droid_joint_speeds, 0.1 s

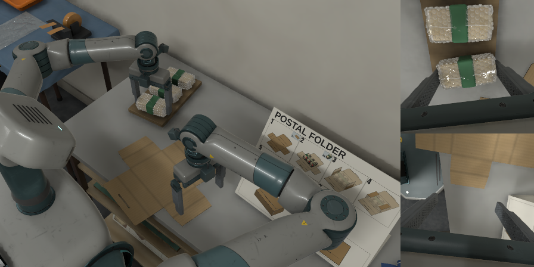R joints 83 20 -83 125 -93 98 -161, 434 -22 123, 0 0 -100, 100 -8 0, 128. L joints 70 57 -72 96 79 -91 59, 610 403 45, 0 0 -100, 37 -93 0, 112. Torso joints 630. Base. Camera -34 -535 1167, 45 49 -75, 73 -69 -1

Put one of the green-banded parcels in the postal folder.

[0.00, 0.00, 0.00, 0.00, 0.00, 0.00, 0.00, 0.00, 0.27, -0.01, 0.11, 0.27, 0.19, -0.36, -0.17, 0.16, 0.000, 0.000, 0.000, 0.00]
